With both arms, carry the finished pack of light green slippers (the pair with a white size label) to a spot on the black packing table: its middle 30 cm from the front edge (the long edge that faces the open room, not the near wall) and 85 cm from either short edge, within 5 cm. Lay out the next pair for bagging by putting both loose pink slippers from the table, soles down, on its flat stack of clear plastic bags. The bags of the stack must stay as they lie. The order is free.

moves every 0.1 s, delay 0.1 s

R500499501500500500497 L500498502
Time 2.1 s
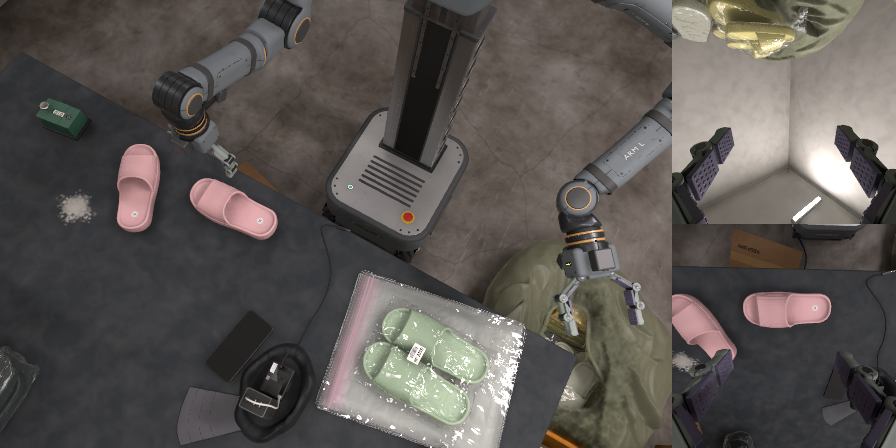C568 R434745383500600500586500450106e473716449 L615728294515522404599504517106e658678399

R501499498499501499500 L499496501500498503500
R504498493498503498492 L498493500499494507500
R509496484496507496500 L495488498498487515500
R514493475494510493492 L493485496497481522496
R519491466492513491500 L489482495497477528500
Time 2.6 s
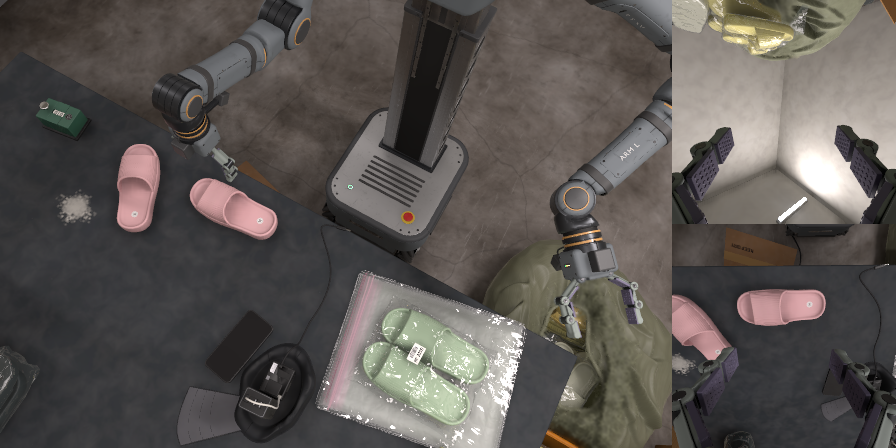C568 R436744379504600497583495444094e473714447 L614726293524523406594518528102e655688402

R523489460491515489488 L488480494497475530500
R526487456490517488500 L486480494496474531500
R529485455490518486489 L487480494496474532496
R530482455491518485500 L487480494496474532500
R532480456492518484489 L487479494496474532500
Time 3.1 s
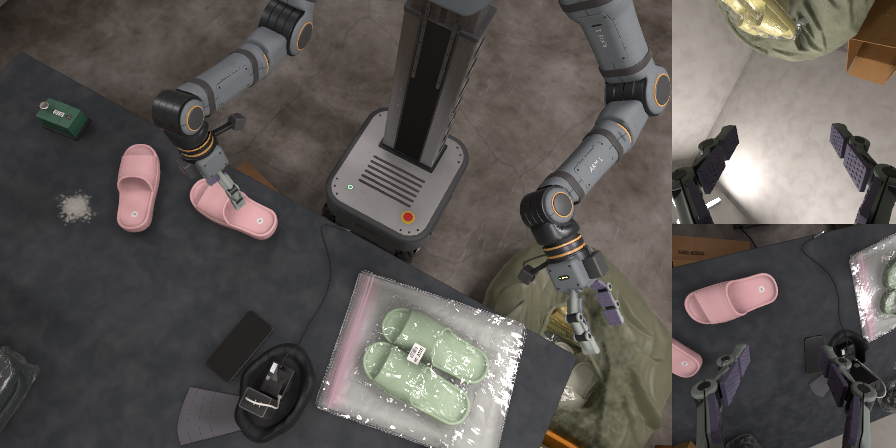C568 R447739360519597482565474428074e475709438 L609718289544535417560557556098e635710399

R533477457493518483500 L487479494497473531500
R534476459494517482489 L487480494497473531497
R535474460495517481500 L487480494497473531500
R536473462496516481490 L486480495496474531500
R536471463497516481500 L486480495496474531500
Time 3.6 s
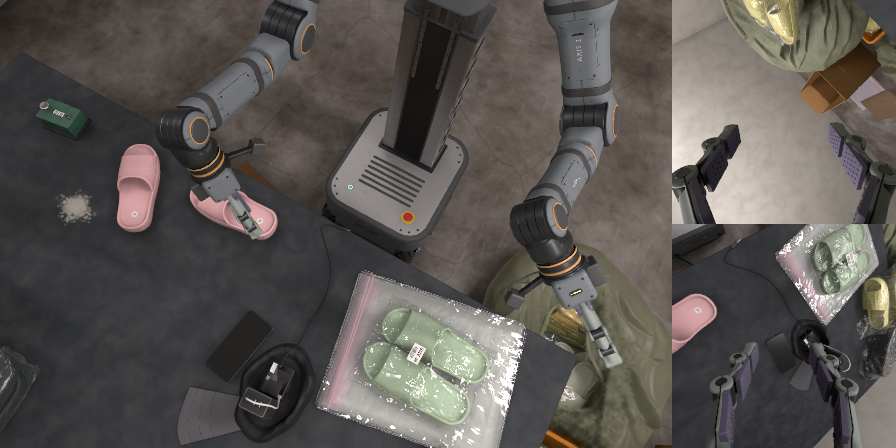C568 R462730342536588468536456418053e477702430 L603710286553554435504575566095e614712385

R537470465498516480490 L486480495496474532496
R537468467499516480500 L486479494498474532500
R537467469500515479490 L485479494501476533500
R537466471501514479500 L484478493504479534500
R537466473502513478491 L483477493507483535496
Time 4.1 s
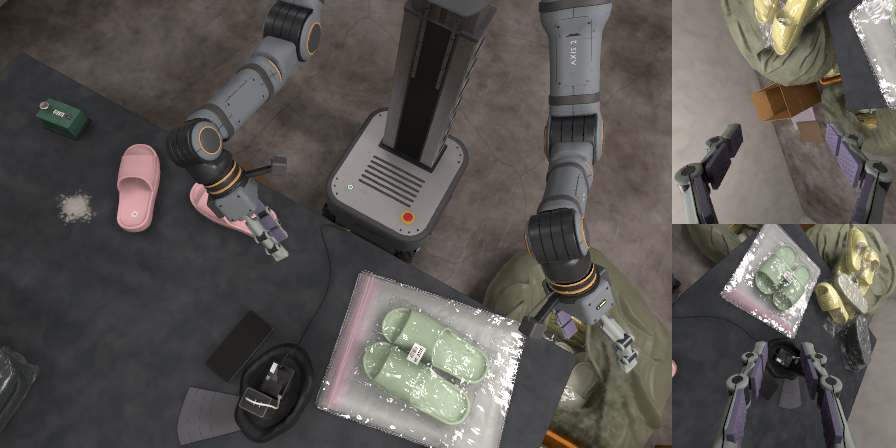C568 R477717328551575459503450413036e480695424 L597702282542577452446564555091e604701372

R538465475504513478500 L482476493509486537500
R538465476505512478491 L482476493511487538500
R538464478505512479500 L482475493511488538500
R537464480506511479490 L482475493511488538496
R536464482507511478500 L481475493511488538500
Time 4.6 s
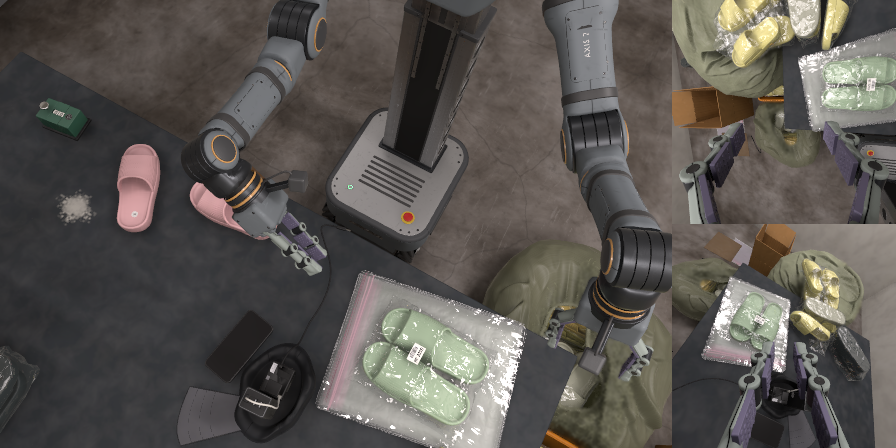C568 R493703317564560453473461412016e483687419 L590693278502596470413516547083e604683362

R536464484508510478492 L481474493511488538500
R536464486509509478500 L481474492511488538500
R535465487509508479500 L481474492510487539496
R533468489509507480500 L481475492510487538500
R529470491509506482493 L482475492510487538500
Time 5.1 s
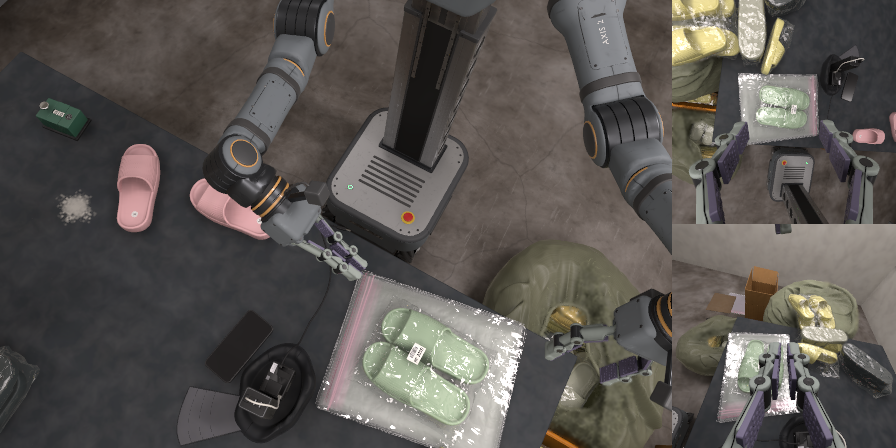C568 R509688310575545451453485413007e487680415 L582682274454587482413460528079e607670358

R524475494507505485500 L484477493509489533500
R517481497506504489500 L488481494507491527500
R511488499503502493500 L492487497504494517500
L495493500502497509500
L498497502
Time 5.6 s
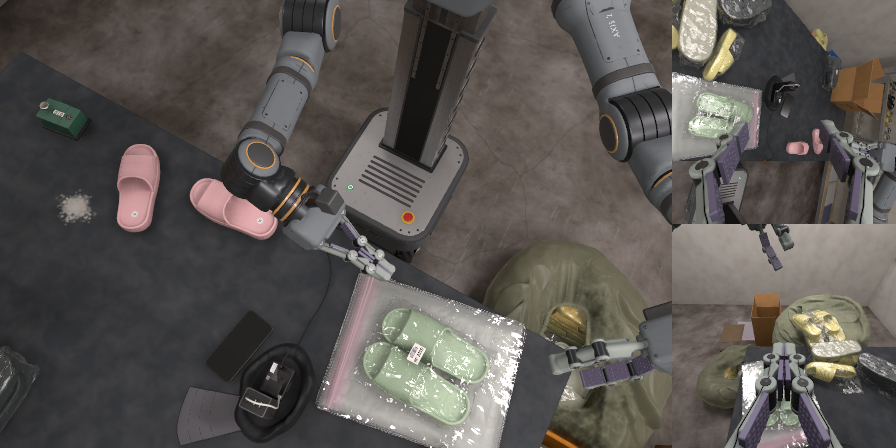C568 R516681307579538451447500415000e489676413 L577675271428567482431429513079e610665358

hold
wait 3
R500498504
R500498505 L499499505
R500497506 L499498506
R500498506 L499498506
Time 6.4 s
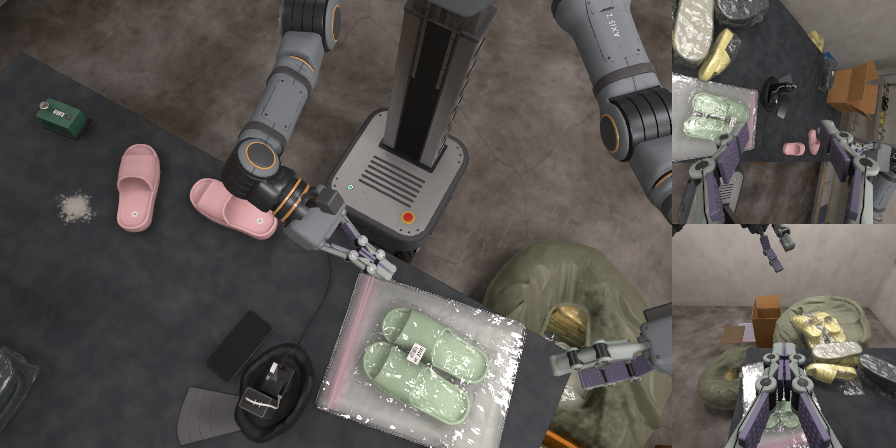C568 R516681307579537451447500415000e489677414 L577675271428567482431429513079e610666358

hold
L499499504
hold
hold
R500499503
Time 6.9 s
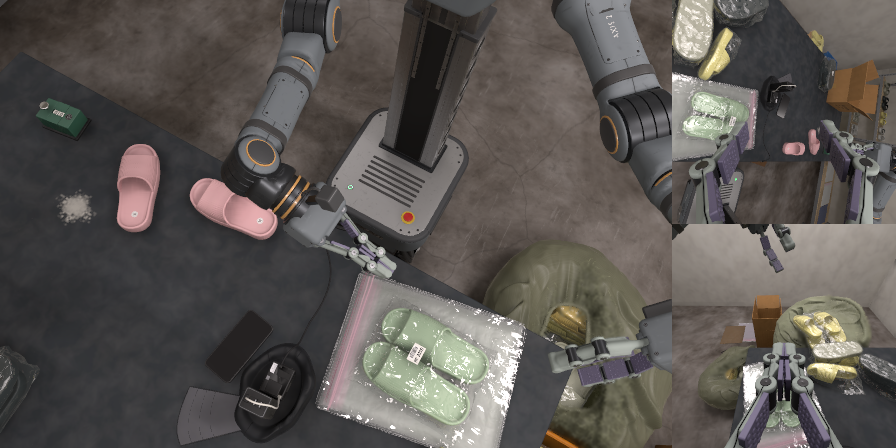C568 R516681308579537451447500415000e489677414 L576675272428567482431429512079e610667358

R500502503500501500500e499500499 L500502503e498501499
R500506503e499504499 L500506503e498505499
R500511503e499509499 L500511503e498511499
R500515503e498513499 L499515503e498515499
R500520503e498517499 L499520503e498519499
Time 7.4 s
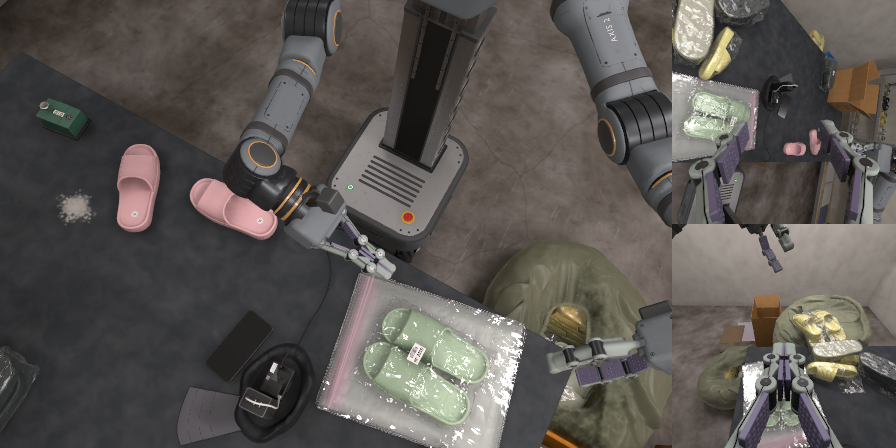C568 R516684308578538450447500415000e489681414 L577679272428567482431429513079e610670358

R500525503e498520499 L499525503e498523499
R500529503e498522499 L500529503e499526500
R500529503e498522499 L500528503e499526500
R500526503e498521499 L500526503e498524499
R500524503e498520499 L499524503e497523499
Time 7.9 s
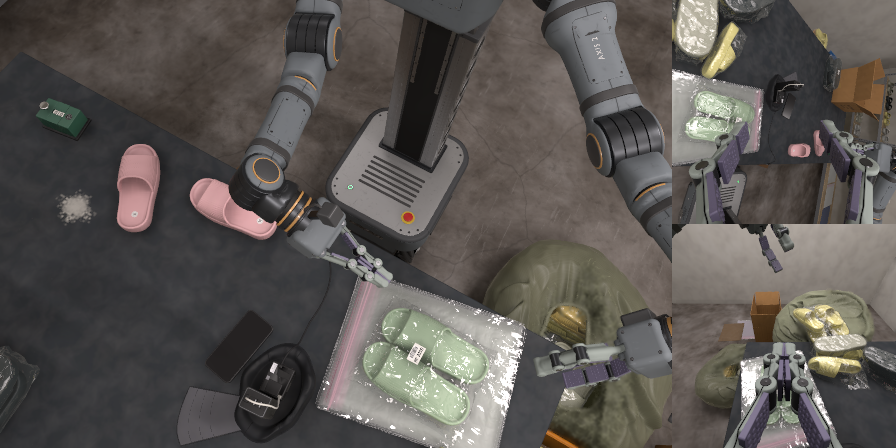C568 R516696308578537451447500415000e489692414 L577691272428567482431429513079e611681358

R500522503e498520499 L499522503e497522499
R500522503e498520499 L499523503e497522499
R500522503e498520499 L500522503e497521499
R500522503e498519499 L500522503e497521499
R500522503e498519499 L500522503e497521499
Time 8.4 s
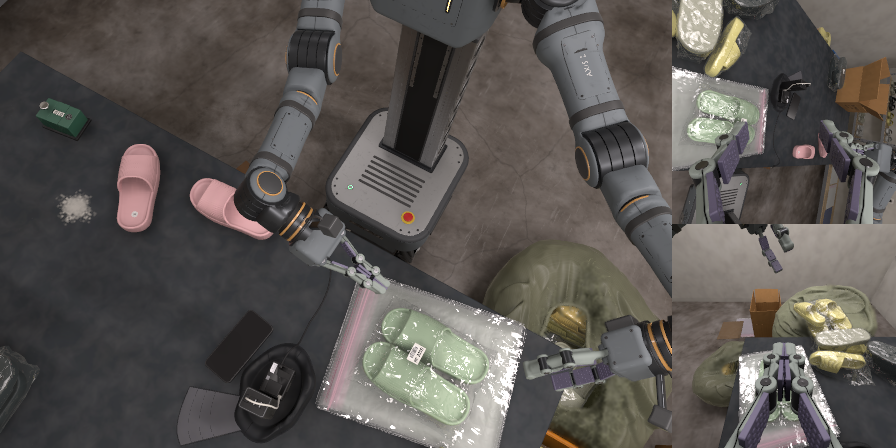C568 R516706308578537450447500415000e489702414 L577701272428567482431429513079e611691358

R500522503e498519499 L500522503e497521499
R500523503e498520499 L499523503e497522499
R500523503e498520499 L499523502e497522499
R500524503e498520499 L499523502e497522499
R500522503e498519499 L500521502e497521499
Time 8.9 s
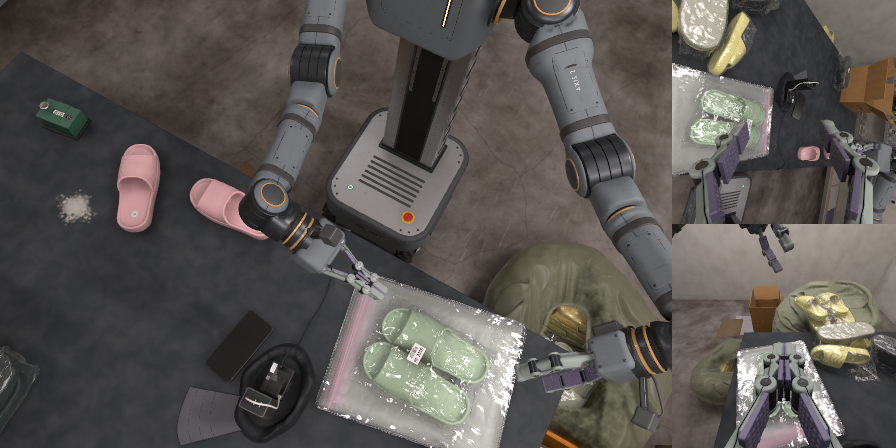C568 R516717308578537451447500415000e489712414 L576711272428567482431429513079e611701358

R500522503e498519499 L500521503e498522499
R500522503e498519499 L500522503e498522499
R500521503e498518498 L500522503e498522499
R500522502e498519499 L499522502e498521499
R500522502e498519499 L499522502e497522499
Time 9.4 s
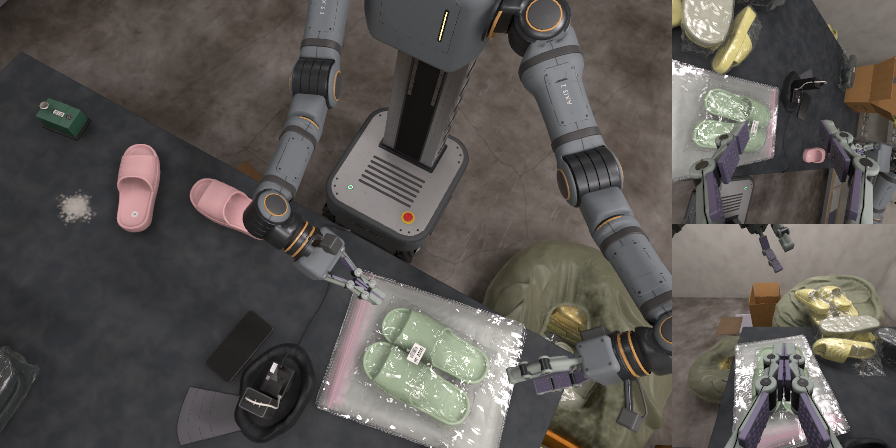C568 R516726308578537451447500415000e489722414 L577721272428567482431429513079e611711358

R500523502e498520499 L499523503e497523499
R500523503e498521499 L500523503e498523499
R500523503e498521499 L500523503e498523499
R500524503e498521499 L500524502e498523499
R500523503e498521499 L499523502e498523499
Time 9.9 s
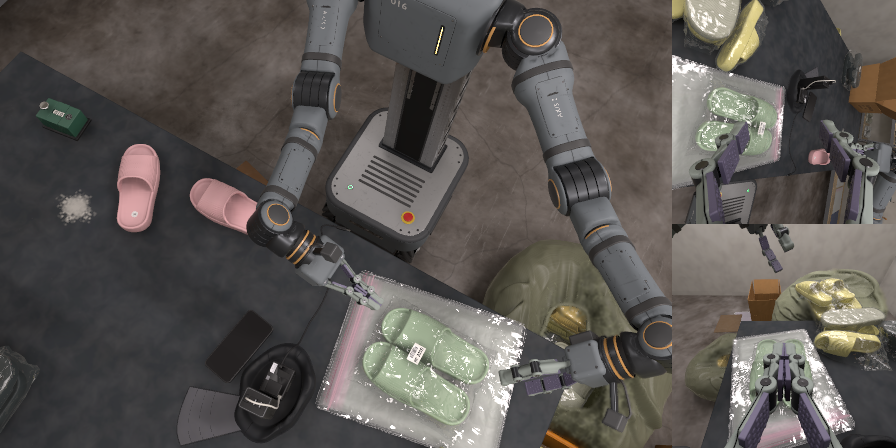C568 R516737308578538451447500415000e489732414 L577731272428567482431429513079e611722358

R500522502e498520499 L499522502e497522499
R500522502e498521499 L499522503e498523499
R500524503e498522499 L500524503e498524499
R500524503e498522499 L500524503e498524499
R500525503e498522499 L500524502e498523499
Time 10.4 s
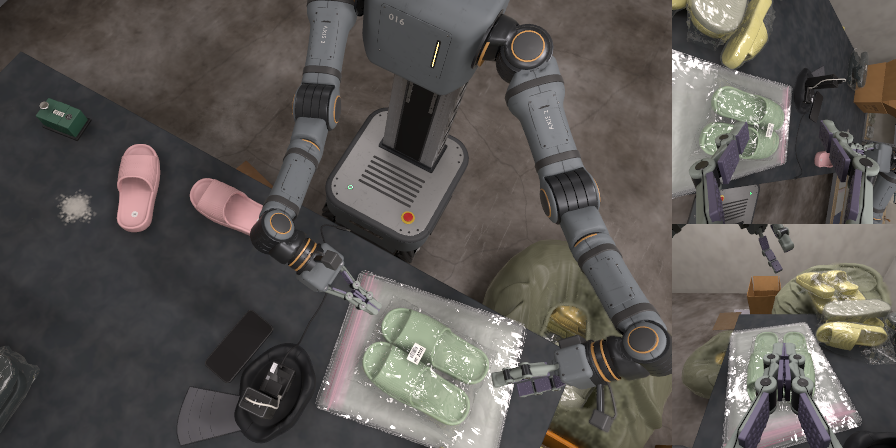C568 R516747308578538451447500415000e489743414 L577742272428567482431429513079e611732358

R500523502e498521499 L500523502e498523499
R500525502e498522499 L499524502e498524499
R500524502e498522499 L499524502e498524499
R500524503e498522499 L499523502e498524499
R500520503e498520499 L500521502e498521499
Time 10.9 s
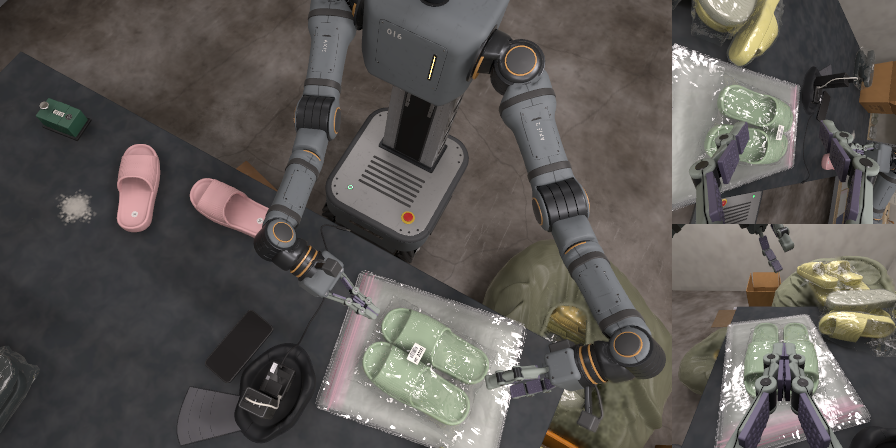C568 R516758308578537450447500415000e489754414 L576752272428567482431429512079e610743358

R500517503e498518498 L500516503e497519499
R500512502e498512498 L500512503e497514499
R500507502e498506498 Le497508499
L499503502
hold
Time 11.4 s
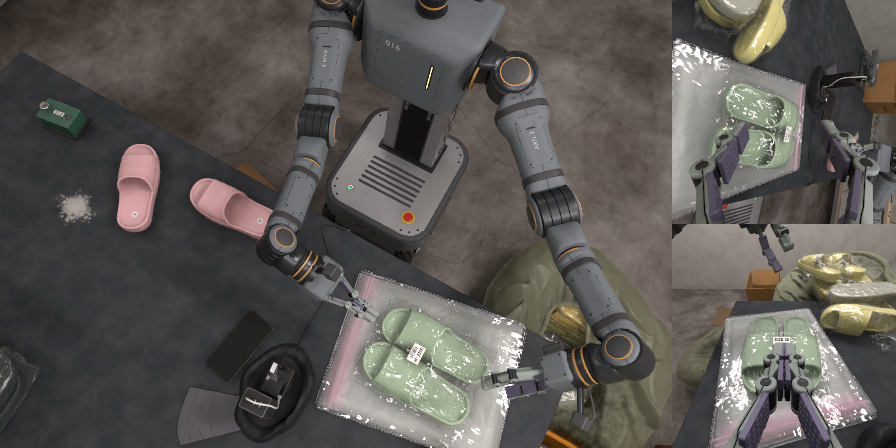C568 R516763308578537451447500415000e489760414 L577758272428567482431429512079e610749358

hold
L500499502
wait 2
R500500502 L500500503
R500505502e498503499 L500505503e499506500
R500513502e498510499 L500513502e499514500
R500522502e498519499 L499522502e498521499
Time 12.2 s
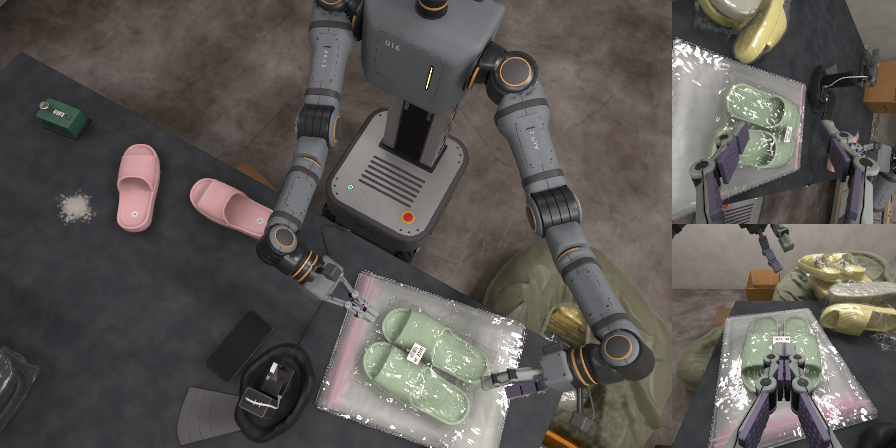C568 R516764308578537450447500415000e489761414 L577759272428567482431429513079e610751358

R500529502e499524500 L499529501e499527500
R500530502e499525500 L499530502e499528500
R500528503e499525500 L500528502e499527500
R500525503e499523499 L500525502e499525500
R500523503e498521499 L500522502e498523499
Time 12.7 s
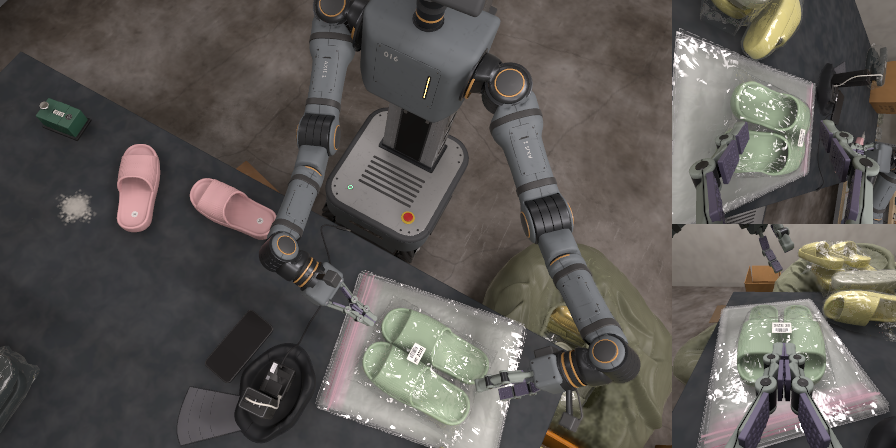C568 R516776308578537450447500415000e489773414 L577771272428567482431429513079e610762358

R500523502e498521499 L500522502e498523499
R500525502e498522499 L500524502e498525499
R500525502e498523499 L499525502e498526499
R500525502e498523499 L499525502e498526499
R500523502e498522499 L499523502e498524499
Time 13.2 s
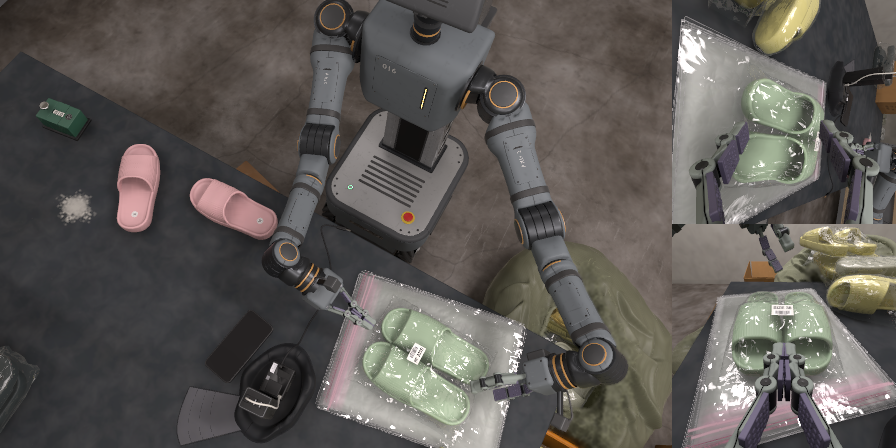C568 R516787308578538451447500415000e489784414 L577781272428567482431429512079e610773358

R500518502e498520499 L500518502e497521499
R500511502 L500511502
hold
hold
hold
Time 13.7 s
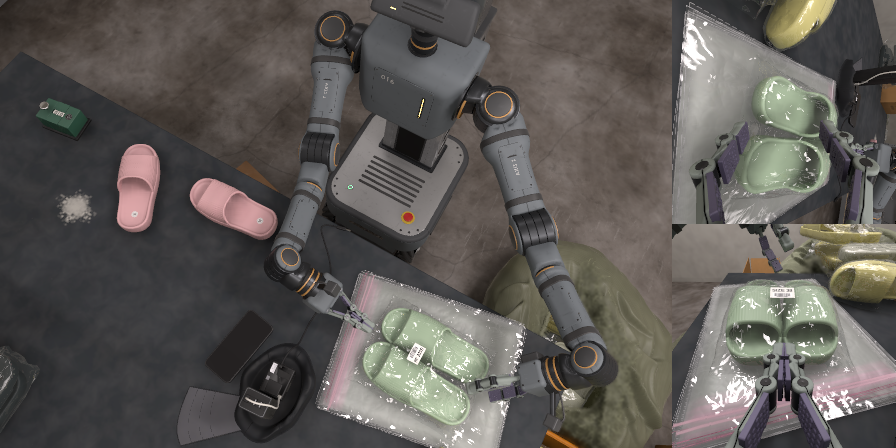C568 R516793308578537450447500415000e489790414 L577788272428567482431429513079e610778358

hold
hold
R500506499499500498500 L498507496499501500500
R501512497498501497500 L496514492
R502519496498501497500 L495520493
R503520498 L495520498
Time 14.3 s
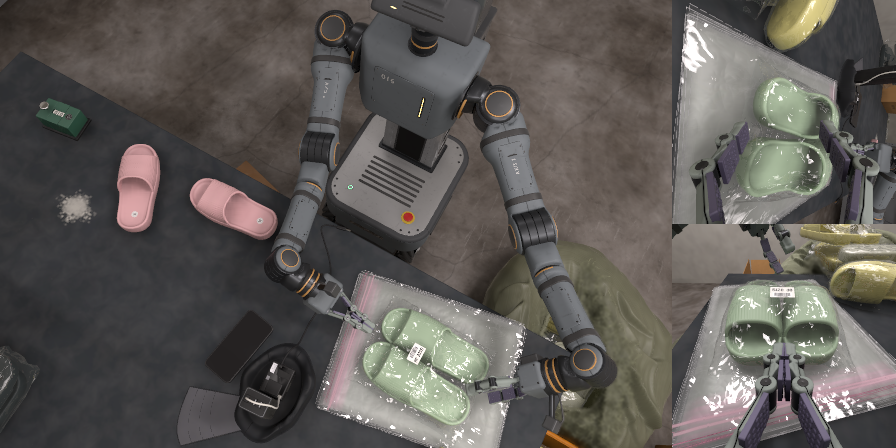C568 R516796307579535450446500416000e489790414 L576791270427567483431429514079e608776357

R504517499 L495516503500500499500
R505512499 L493512506
R506507498 L491507507
R506503498 L490504507
R506501499 L492500507
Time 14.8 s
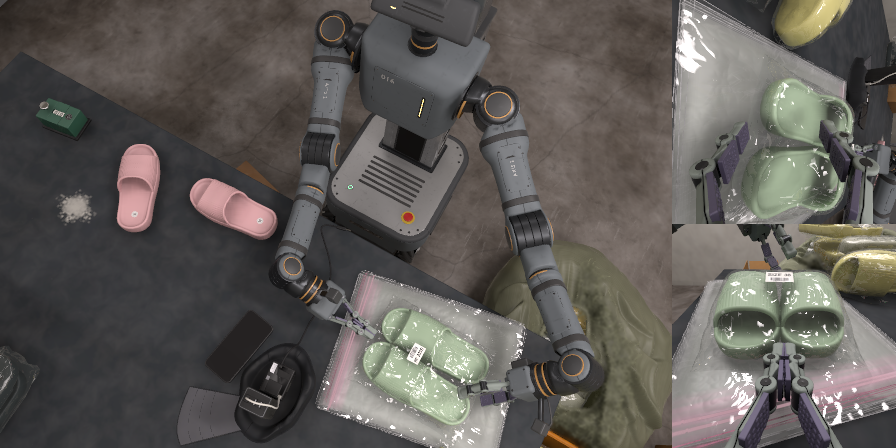C568 R518802305579534449446500416000e490790414 L573797271428567483430429514080e609782358

R506500499 L490500507
R507500499 L489500507500501502497
R508499499 L488499508501501502500
R509499499 L487499508
R510498499 L487499508
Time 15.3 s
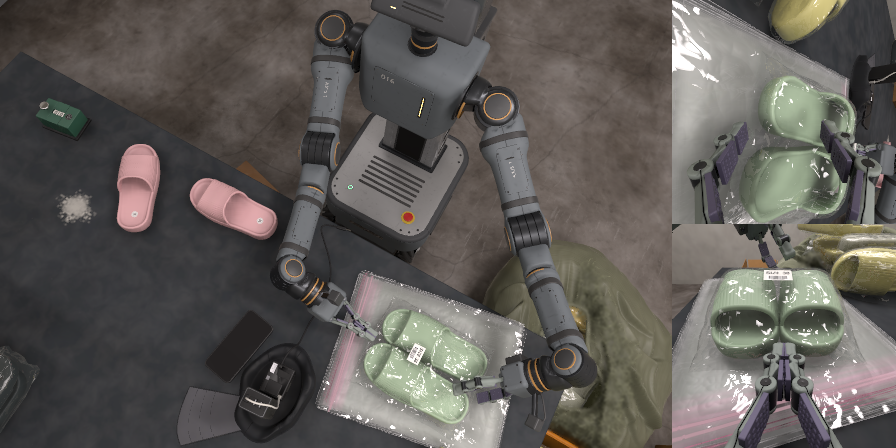C568 R518802304579535449446500416000e490788413 L572797272430569482429431515080e609786359

R511498499 L486499508
R512498499 L486499508
L486499508
R511497500 L487498507
R510494501 L489496506
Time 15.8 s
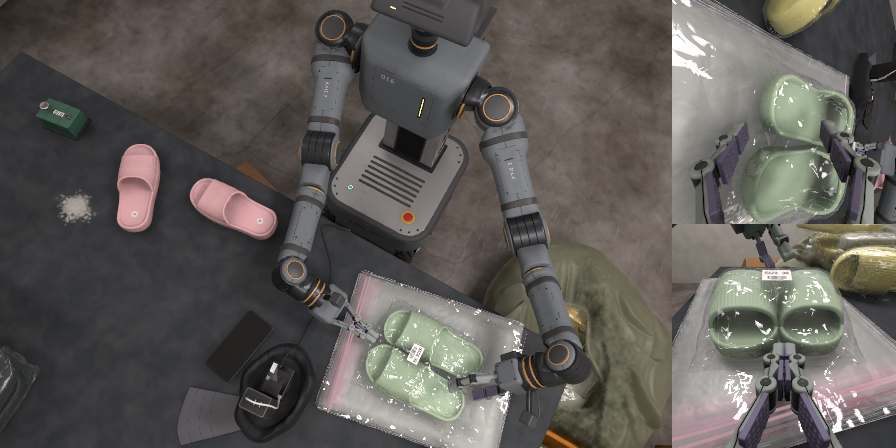C568 R519803304578536449445500416000e490787413 L569797274430569482428432515080e609788360

R510491501 L490492505
R509486502 L491487504
R508483503 L492483505
R507478503 L492479505
R505475503 L492475505
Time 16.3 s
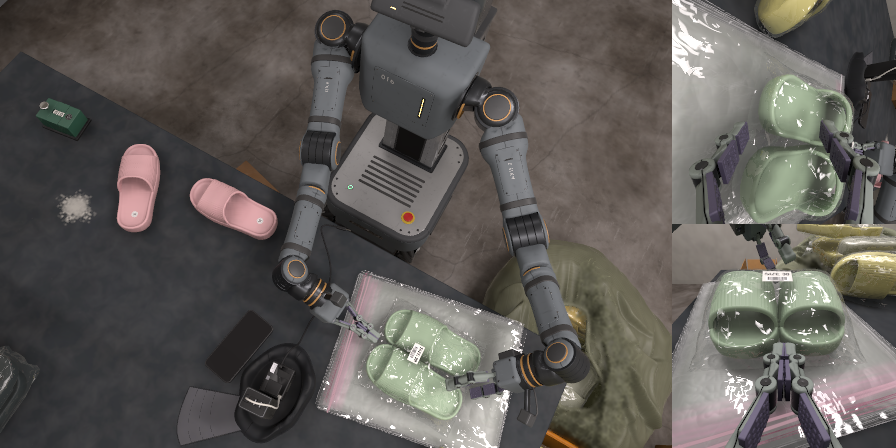C568 R520799304578535449445500416000e490786413 L568794274430569482429431514079e608786359

R503473504 L491473505
R501473505 L489473507
R498474506 L487474508
R497475507 L486475509
R497478507 L486477508
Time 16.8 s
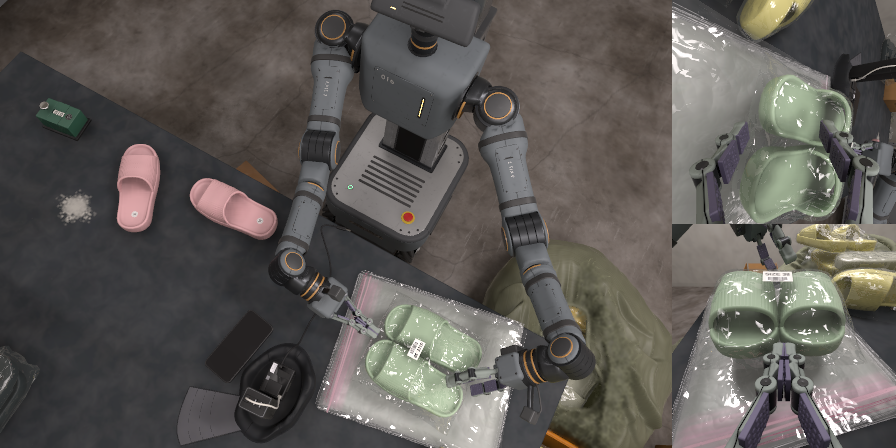C568 R518789305578535449445500416000e489785413 L566784275429568483429431514079e606782358

R497480506 L487480508
R499484505 L489484507
R500487504 L491487506
R502491503 L493491505
hold
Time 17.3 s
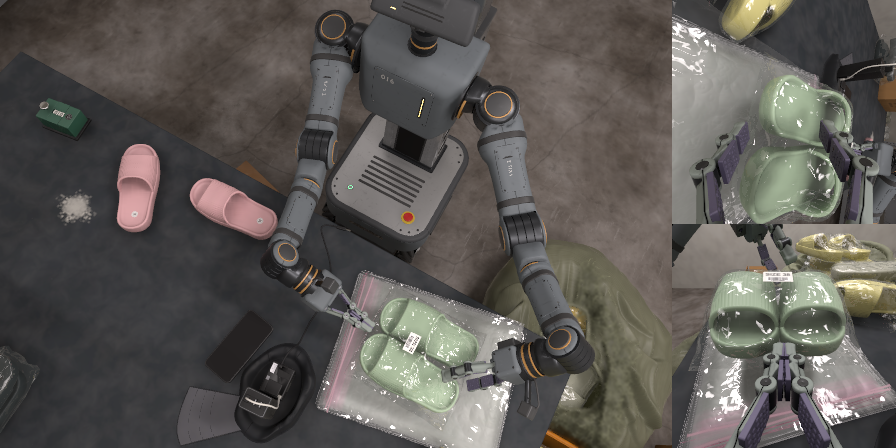C568 R515783307579535449446500416000e488784413 L563778277429568483430430514079e604780357

hold
hold
hold
hold
hold
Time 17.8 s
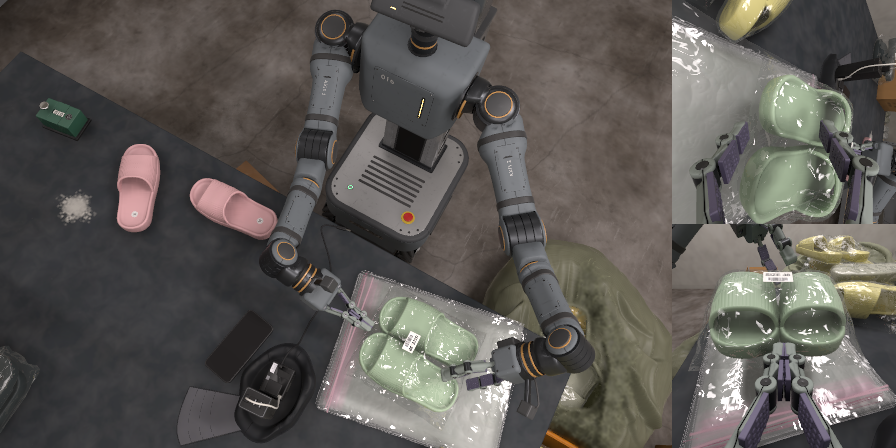C568 R515782307579535449446500416000e488784413 L562777277429568483430430514079e604780357

hold
R502498503 L493497505
R499497504500501499500 L490496506
R495496507 L486495508
R492496508 L482495510500501502500
R488494510500501499500 L479494512
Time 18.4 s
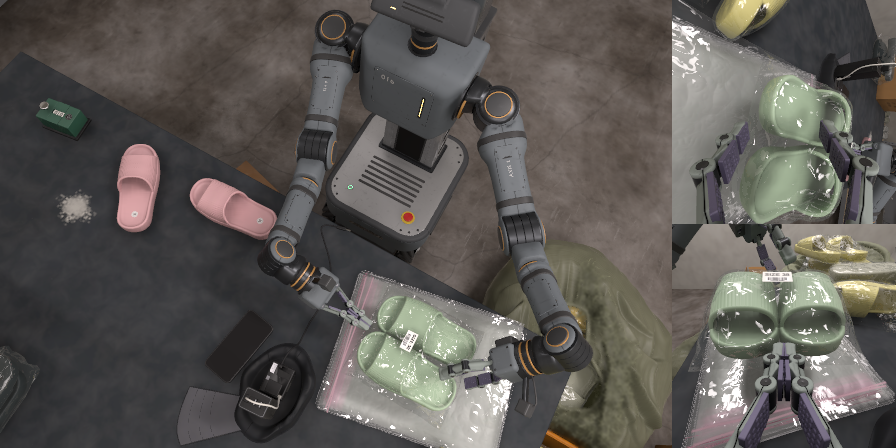C568 R513782308578535448445500417000e487786413 L560777278429568483430430514079e603781357

R485494511500502500500 L476493514
R482493513 L474492515501501503500
R481493513499502500500 L473493515
R481494513500502499500 L473493515
R481494513500502499500 L473494515
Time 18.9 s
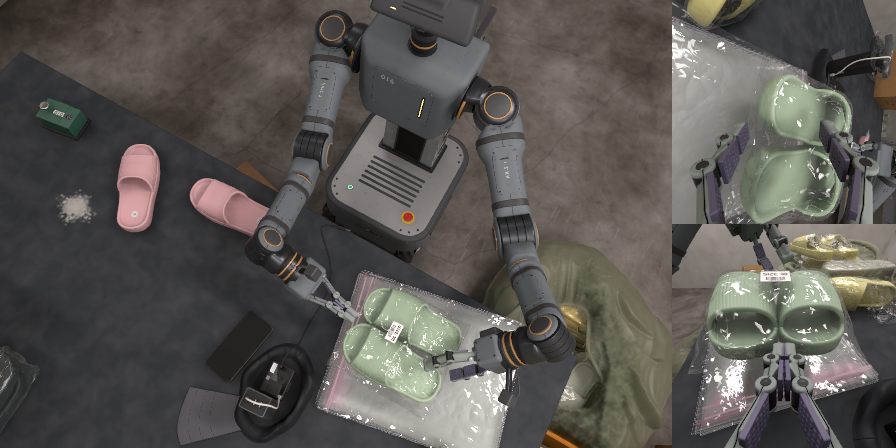C568 R505780312576536446442500418000e484791415 L552775283428568483430430515079e600784358

R481495513500502499500 L473494515500502503500
R480496513500503500500 L472495515
R480497513500503500500 L472495515
R480497513500503500500 L472496514
R480498512500503500500 L472497514501502502500
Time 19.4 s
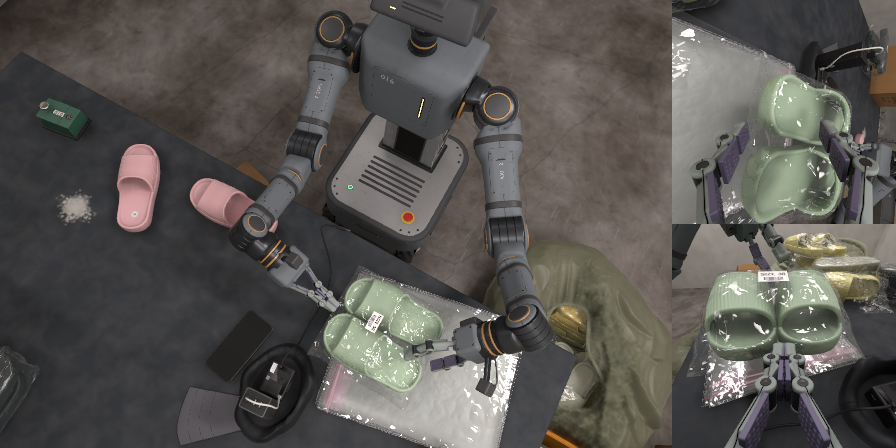C568 R495779317573537443439500421000e479795418 L542774288427567483431429516079e596788358

R480498512500503500500 L472497514
R479498512500503500500 L472498514501502503500
R479498512500503500500 L472497514
R479498513500503499500 L471498514
R480499513500503500500 L472498514500501502497
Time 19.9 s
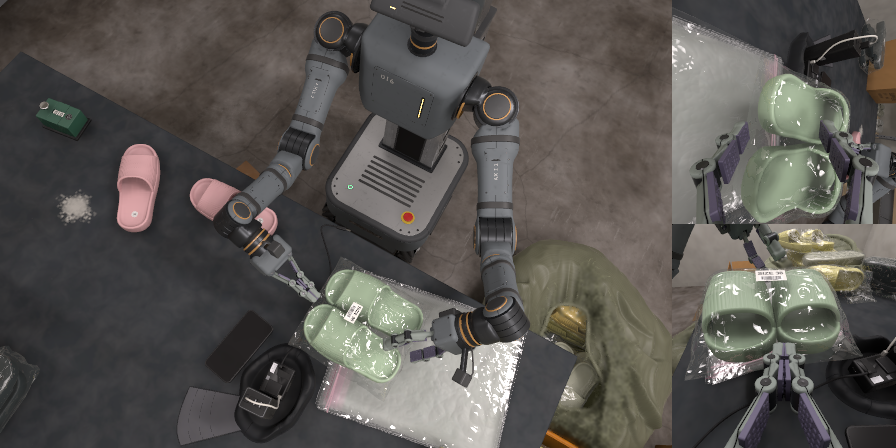C568 R485779322570538440435500424000e474798421 L532773292427566485432429517079e590790359

R480499513500503500500 L472498514500502502500
R480498512500503500500 L472497514
R480498512500503499500 L472497514501502503500
R479498512500503499500 L472497515
R480498512500503500500 L472498515
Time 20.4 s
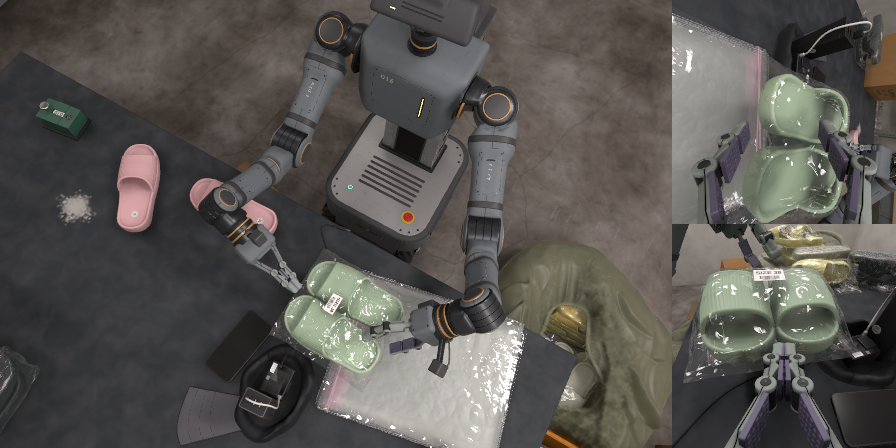C568 R474779327567539436431500428000e469800425 L521773296426566486433428519077e583792360

R480498512500503500500 L472498514501501503500
R480498512500503500500 L472498514
R480499512500503500500 L472497514500502503500
R480499512500503500500 L472497514
R480499512500503500500 L472498514
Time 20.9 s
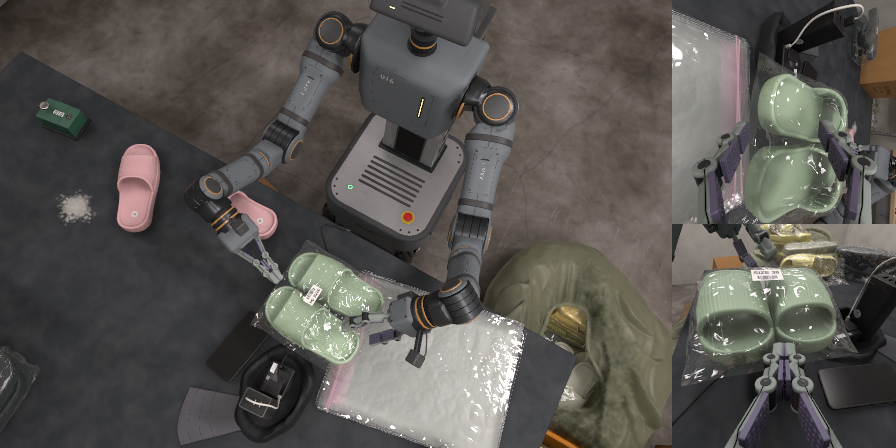C568 R464779333563540434428500431000e463801429 L511773301425565487434428520077e576793362

R480498512500503499500 L472498514501501502500
R480498512500503499500 L472498514501502502500
R480498511500504500500 L472498514
R480498511500504500500 L473498514
R480498511500503500500 L473498514501501503500
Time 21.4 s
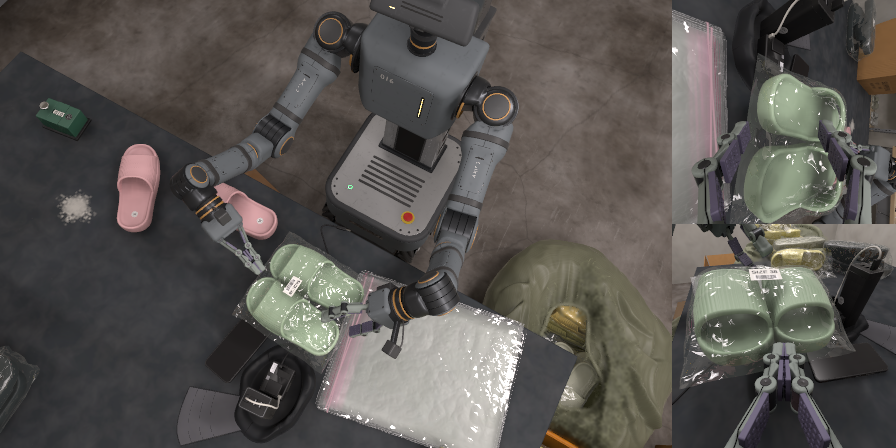C568 R454779338560541431424500435000e457802433 L501774305425565488435427521077e568793365

R480498512500503500500 L473497514
R480498511500503500500 L472498513500502503500
R480499510500504500500 L472498513500502503497
R479499509500504500500 L472498512
R479499509500504500500 L472498511
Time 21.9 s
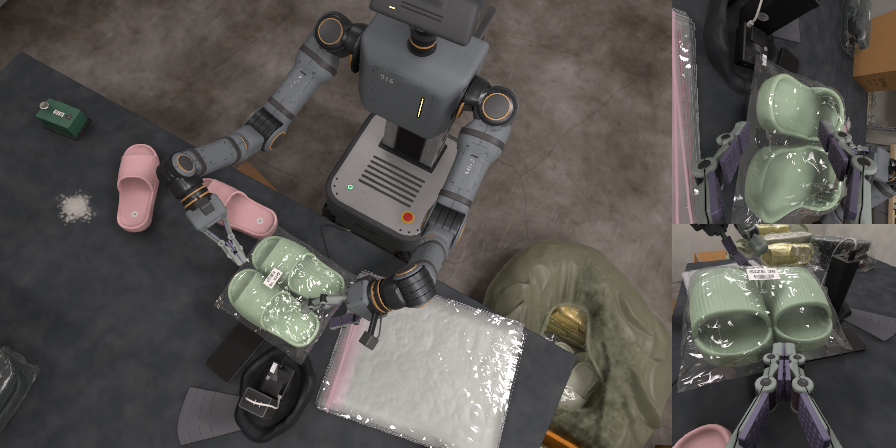C568 R444779342555542428421500439000e452801438 L490774309423563489436427523077e561793368

R480499508500504500500 L472498511501502502500
R480499508500504500500 L471499510501502503500
R479499507500504499500 L472498509
R479499507500504500500 L471499509501502503500
R479499506500505500500 L471499509
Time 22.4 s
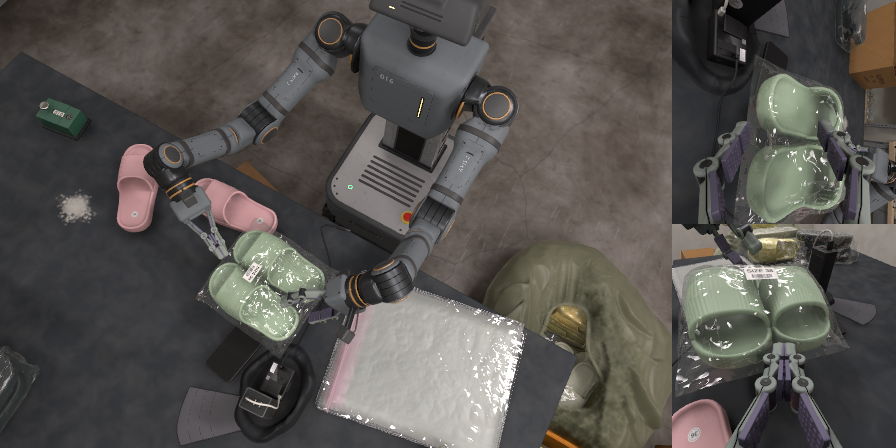C568 R434779346551543425417500444000e447799442 L480774312423563490437426524075e555791371

R479499506500505500500 L472499509500502503500
R479499506501505500500 L472499509
R479499506501504500500 L472499509
R479500506501504500500 L472499509501502503500
R480500506500504500500 L472499509
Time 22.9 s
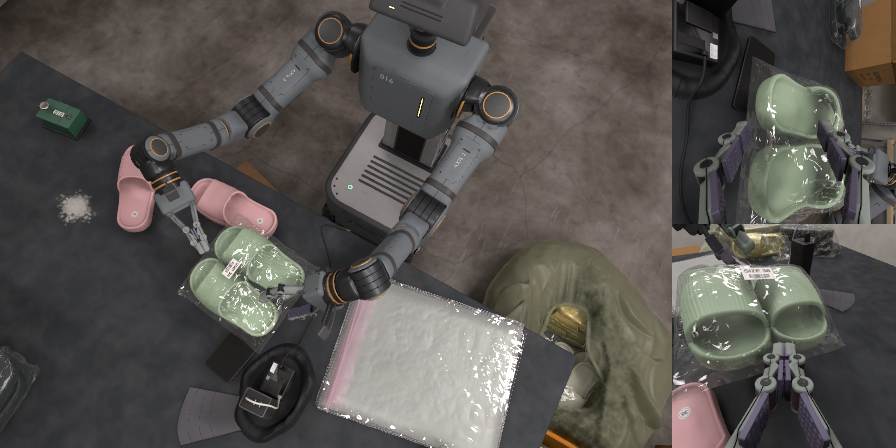C568 R423780349545545423414500450000e444797445 L468775314422562491438425525075e550788373

R479499506500505500500 L472499509
R480499506500505500500 L472499509500501502497
R479499506500505500500 L472498509500502503500
R480500506500504500500 L473499509
R481502505500504500500 L473501509501502503500
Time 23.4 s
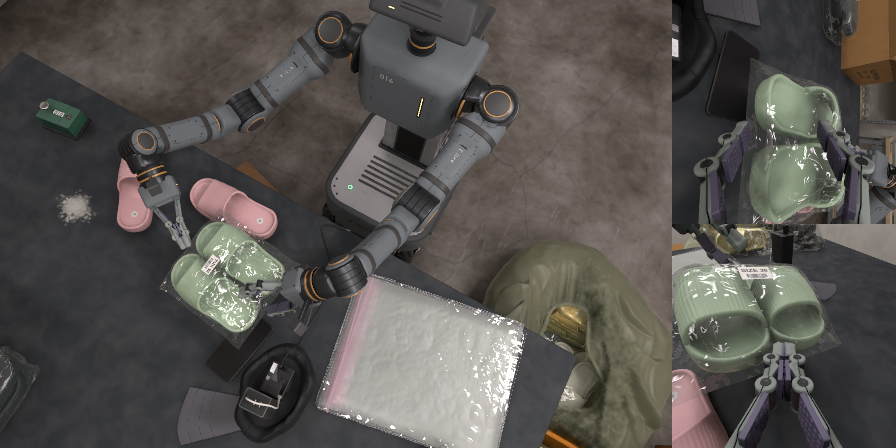C568 R413781352539546420410500456000e440794448 L457775317421561493440425527073e545783375

R482504505500504500500 L474503510
R483507505500503500500 L475507510
R484509505500503500500 L476510510501501502500
R485513505 L478514510
R487516505500502500500 L480516509501501503500
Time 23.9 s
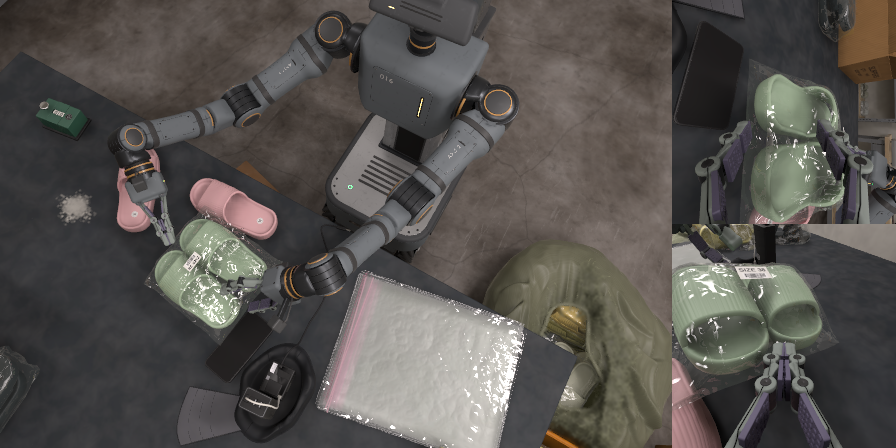C568 R403784355535547419408500461000e438793450 L448778319420560494441424528073e542779377

R489519504 L482518509
R490519504500501500500 L484519509
R492520503 L485519509500501502500
R493519503500501499500 L487519509
R495519502 L488518508
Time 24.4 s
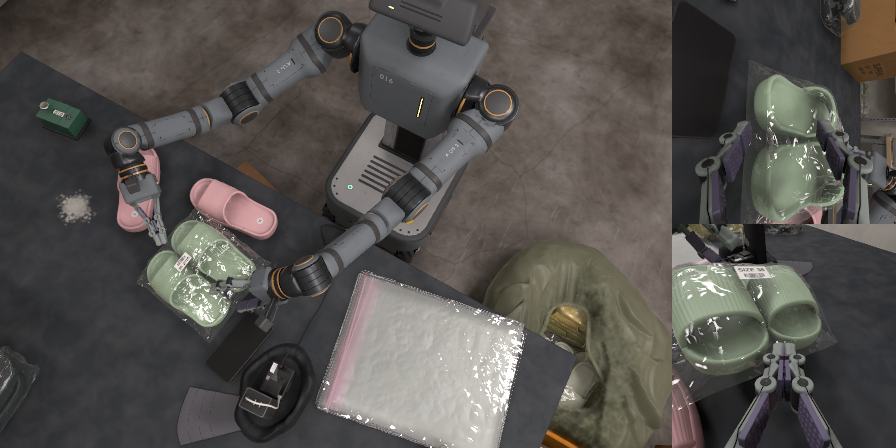C568 R397792357533547418407500462000e438794452 L441787321420559494442424528073e540781380

R496517502 L490517507
R499516501 L493516506
R501515500499500500500 L495515506
R503514499 L497515505
R503514499 L497514505
